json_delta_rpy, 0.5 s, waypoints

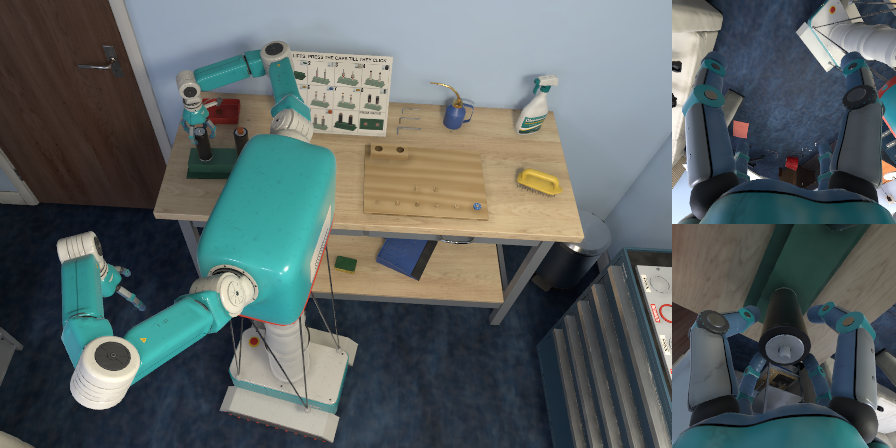R 424 -428 169, 0 1 -100, 0 100 1, 65, tips 0 -39 123, 39 0 123, 0 39 123, -39 0 123. L 291 308 392, 0 1 -100, 1 -100 -1, 126, tips 0 73 123, 73 0 123, 0 -73 123, -73 0 123. Base. Camera -327 734 1552, 12 -55 -83, -97 -26 3

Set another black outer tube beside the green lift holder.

{"right": {"position": {"x": -0.2, "y": 0.4, "z": -10.8}, "rotation": {"roll": 0.0, "pitch": -0.1, "yaw": 0.0}, "grip": 0.38, "thumb": {"thumb_x": 0.0, "thumb_y": 10.0, "thumb_z": 0.0}, "index": {"index_x": -9.9, "index_y": 0.0, "index_z": -0.1}, "middle": {"middle_x": 0.0, "middle_y": -9.9, "middle_z": 0.0}, "ring": {"ring_x": 10.4, "ring_y": 0.0, "ring_z": 0.0}}, "left": {"position": {"x": -0.2, "y": -0.1, "z": -0.5}, "rotation": {"roll": 0.0, "pitch": 0.1, "yaw": 0.0}}}
